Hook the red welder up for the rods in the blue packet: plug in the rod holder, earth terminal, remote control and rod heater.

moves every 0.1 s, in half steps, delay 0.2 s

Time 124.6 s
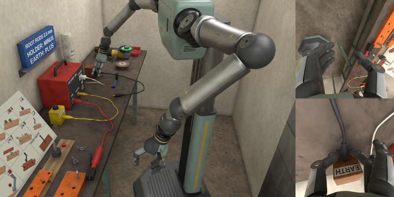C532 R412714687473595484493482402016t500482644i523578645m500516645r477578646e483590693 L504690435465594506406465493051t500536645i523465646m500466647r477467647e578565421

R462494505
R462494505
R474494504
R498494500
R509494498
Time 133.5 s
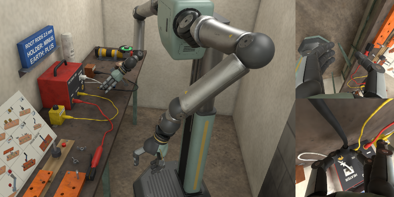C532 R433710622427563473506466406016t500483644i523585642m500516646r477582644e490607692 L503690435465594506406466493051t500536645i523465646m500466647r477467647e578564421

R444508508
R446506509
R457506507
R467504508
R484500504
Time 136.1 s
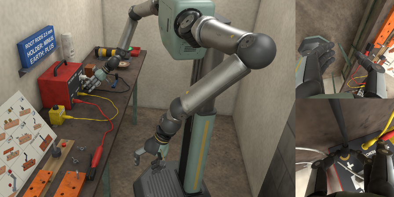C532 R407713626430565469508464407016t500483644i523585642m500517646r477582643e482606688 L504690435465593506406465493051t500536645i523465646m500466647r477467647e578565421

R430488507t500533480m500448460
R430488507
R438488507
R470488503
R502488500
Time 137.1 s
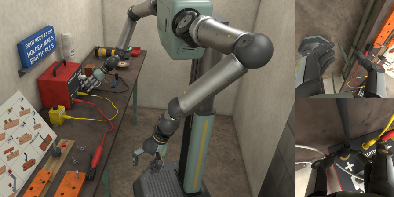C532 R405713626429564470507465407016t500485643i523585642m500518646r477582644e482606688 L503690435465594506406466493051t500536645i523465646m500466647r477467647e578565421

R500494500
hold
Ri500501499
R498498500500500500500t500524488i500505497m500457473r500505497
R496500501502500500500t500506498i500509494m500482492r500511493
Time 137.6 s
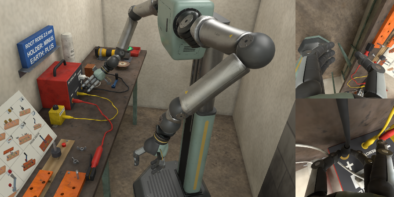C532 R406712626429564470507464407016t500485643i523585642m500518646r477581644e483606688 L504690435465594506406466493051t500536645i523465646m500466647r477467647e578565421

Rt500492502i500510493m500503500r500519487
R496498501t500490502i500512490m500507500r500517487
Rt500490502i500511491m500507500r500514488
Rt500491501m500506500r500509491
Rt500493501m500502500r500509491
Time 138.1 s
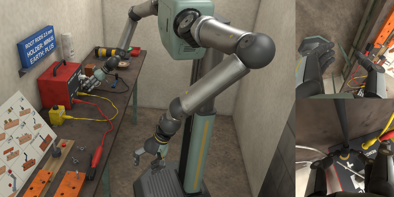C532 R406713626429564471507465407023t500479644i523594636m500520646r477598633e482607688 L504690435465594506406465493051t500536645i523465646m500466647r477467647e578565421

Rm500499500r500510490
hold
Rt500499500m500499500
Rr500502497
Rt500501500r500500499
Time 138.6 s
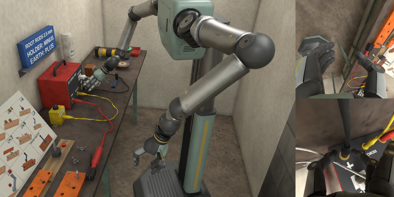C532 R405713626429564471507465407036t500471645i523603629m500524646r477606626e482607687 L503690435465594506406465493051t500536645i523465646m500466647r477467647e578565421

R501496496497502495500
R502494490495504488500t500503500
R502494490495506488500t500504500m500497500r500499500
R501494496498504493500t500507500m500493500r500499501
Rt500509500m500490500
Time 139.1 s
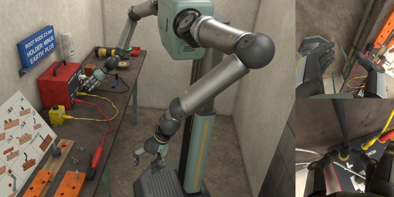C532 R406713625431566470505464407035t500472645i523603629m500524646r477604628e482606688 L504690435465594506406465493051t500536645i523465646m500466647r477467647e578565421

Rt500503500m500495500
Rt500499499m500495500
Rt500513496i500499501m500484494r500501499
Rt500528488i500496503m500464480r500499501
Rt500539478i500493506m500452462r500496504
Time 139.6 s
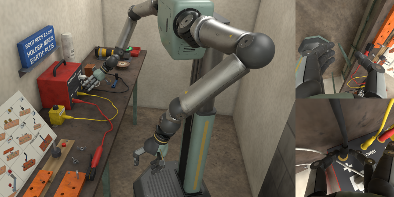C532 R406712625432567471503463407022t500477646i523603629m500517647r477600631e482606688 L504690435465594506406466493051t500536645i523465646m500466647r477467647e578565421

Rt500539477i500494505m500451460r500493505
Rt500538478i500494505m500452462r500493505
Rt500537479i500494505m500453463r500493505
Rt500536479i500493505r500493504
Rm500453464r500493504
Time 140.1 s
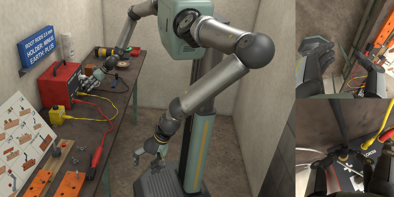C532 R406712625431567471503463407017t500480644i523596635m500514646r477593637e482606688 L503690435465594506406466493051t500536645i523465646m500466647r477467647e578565421

Rr500493504
Ri500497502r500493504
R498496501499494496500
R490496506497484495500
R482496508497484495500r500496502
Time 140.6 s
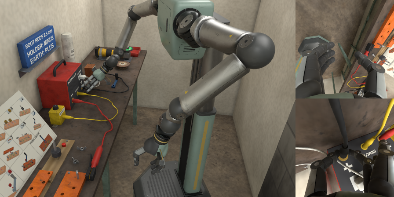C532 R406712625431567471503463407017t500480644i523589640m500514646r477584642e482606688 L503690435465594506406466493051t500536645i523465646m500466647r477467647e578565421

R472494505
R462492503t500536479m500452462
R451492504e480496489
R447492505496500499500t500537478m500451460r500497501
R439490505
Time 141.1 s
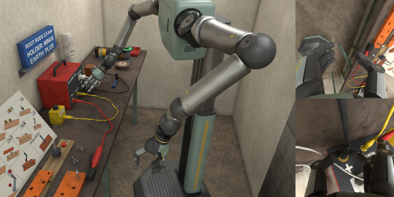C532 R405713626436569466511464407016t500481644i523587641m500515646r477581644e481605688 L504690435465593506406465493051t500536645i523465646m500466647r477467647e578565421

R437490504
hold
R458488502
R494488500
R511490499
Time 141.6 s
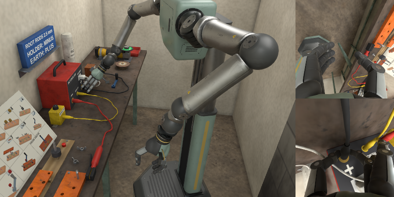C532 R404714626437570465511464407016t500483642i523587641m500517646r477579644e480605687 L505690435465593506407465493051t500536645i523465646m500466647r477467647e578565421

R509494498
R507494498
hold
hold
hold
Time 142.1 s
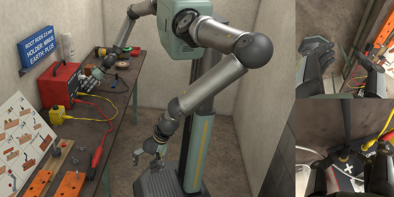C532 R404713626435568466511464407017t500482643i523587641m500516646r477579644e481604688 L503690435465594506406466493051t500536645i523465646m500466647r477467647e578565421

hold
R491490504496486491500
R479486509496474484500
R467484508497480489500
R456486503
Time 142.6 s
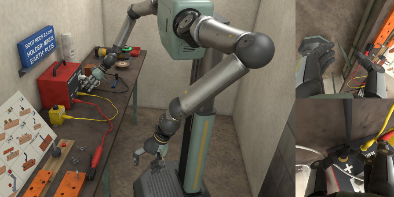C532 R405713626439570463513463408017t500482643i523587641m500516646r477578645e481603688 L503690435465594506406466493051t500536645i523465646m500466647r477467647e578565421

R446486503495500497500
R435484502
R427484502
R421484502
R421482502
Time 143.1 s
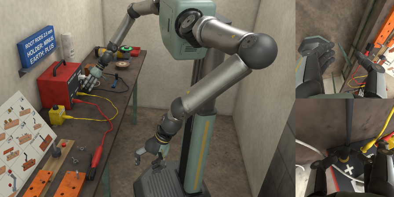C532 R404713627446573459520464409016t500483642i523587641m500517646r477580644e479602687 L505690435465593506407465493051t500536645i523465646m500466647r477467647e578565421

R429480502t500532482m500447460
R491508502500500498500 B500500500
R491508502
hold
hold
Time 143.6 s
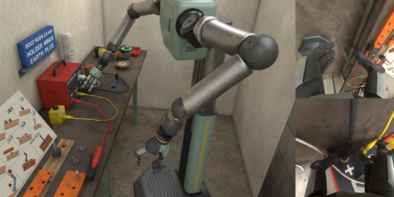C532 R403713626445573460521466409016t500485641i523587641m500518646r477579644e479603687 L505690435465593506407465493051t500536645i523465646m500466647r477467647e578565421

hold
R493506502t500530484i500501499m500448462r500501500
R499506504t500519492i500506496m500462479r500509496
R501508502t500500501i500508494m500490496r500514492
R505508503t500491503i500509493m500505500r500518488 L500498502
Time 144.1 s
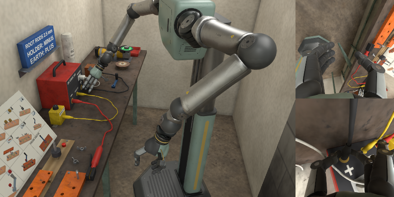C532 R403713626445573460521466409016t500484641i523587641m500518646r477579644e480603687 L504690435465593506406465493051t500536645i523465646m500466647r477467647e578565421

R512508503t500490504m500505500r500518487
R515508504t500490503i500507495m500505500r500516487
Rt500495501i500506496r500512489
Rt500499500i500506495m500501500
Rm500499500
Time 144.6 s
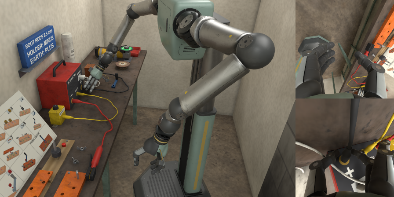C532 R405715626446574459521465409030t500476645i523593637m500523646r477602630e480603688 L503690435465594506406466493051t500536645i523465646m500466647r477467647e578565421

R504498501i500506495r500501498
Rr500499500
R502500500
R497502503497504503500r500500499
R493506502496508507500r500501498
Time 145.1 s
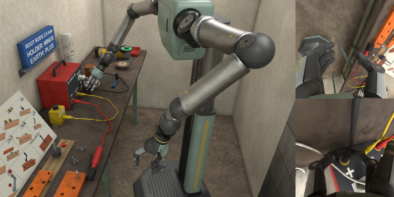C532 R406715626447574459521464409032t500474645i523602630m500524647r477605626e481603688 L504690435465594506406466493051t500536645i523465646m500466647r477467647e578564421

R498504501497512514500
R504500499497514518500
R509498496499514520500r500503496
R510498494498514522500r500502498
R512498495498516522500r500502498
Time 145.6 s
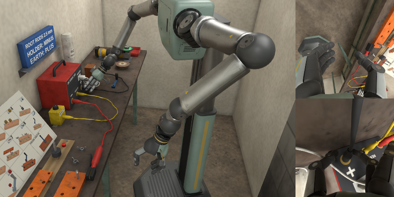C532 R405716626437568462517464408032t500474645i523603629m500524647r477601630e482606687 L504690435465594506406466493051t500536645i523465646m500466647r477467647e578565421

R512498495498516522500
R508498494499512518500r500502498
R507500498500508515500
R504498501500504508500
hold
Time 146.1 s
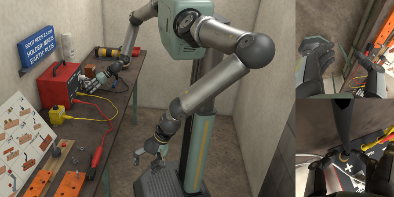C532 R407715625421554470511465407032t500474645i523603629m500524647r477600631e484614685 L504690435465594506406465493051t500536645i523465646m500466647r477467647e578565421

hold
Rt500502500m500498500
Rt500505500m500495500
Rt500509500m500492500
Rt500510500m500490500
Rt500510497i500498501m500486495r500501499
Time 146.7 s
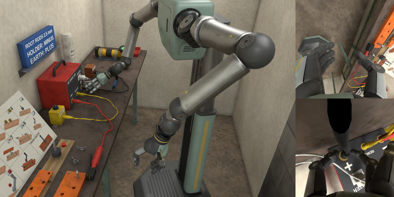C532 R407715625419551472511466407029t500476645i523603629m500522647r477600632e485616684 L504690435465594506406466493051t500536645i523465646m500466647r477467647e578565421

Rt500520490i500496504m500469483r500499501
Rt500530482i500494505m500456469r500496503
Rt500531482i500494505m500456468r500494504
R502498500t500532481i500494505m500454467r500493505
Ri500494505m500453466r500493505
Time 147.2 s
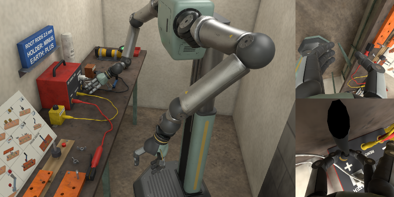C532 R407715625419551472511466407014t500483644i523599632m500515646r477598634e485616684 L504690435465594506406466493051t500536645i523465646m500466647r477467647e578565421

Ri500493505r500493504
Rt500527486i500494504m500458473r500493504
Rt500522489i500494504m500465480r500493504
Rt500516493i500493504m500473487r500493504
Ri500495503m500474488r500493504
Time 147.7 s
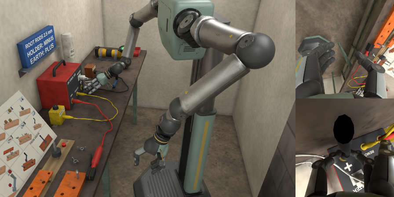C532 R407715625419551472511466407013t500484643i523591639m500515645r477587641e485616684 L504690435465594506406466493051t500536645i523465646m500466647r477467647e578564421

hold
Rt500520491i500496502m500468483r500498501
Rt500525487m500461476
R500496502500500498500t500529484m500457471
R499494504500498494500t500532481i500495503m500454466
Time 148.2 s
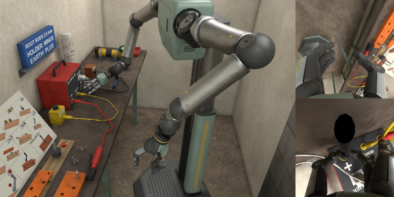C532 R407715625419551472511466407014t500484644i523588641m500515646r477579645e485616684 L504690435465594506406466493051t500536645i523465646m500466647r477467647e578565421

R497492503500498492500t500535478i500495503m500451461e492480506
R495492503i500495502e491482504
R491492504500500498500
R487494503t500533479i500498501
R485494502i500496502
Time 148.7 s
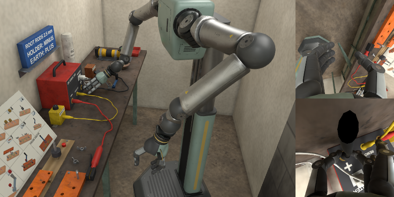C532 R407714625422555470511465407012t500485643i523582644m500515646r477579645e484613685 L504690435465594506406465493051t500536645i523465646m500466647r477467647e578564421

R481494503
R476494504
R472494505
R466492504
R464490503
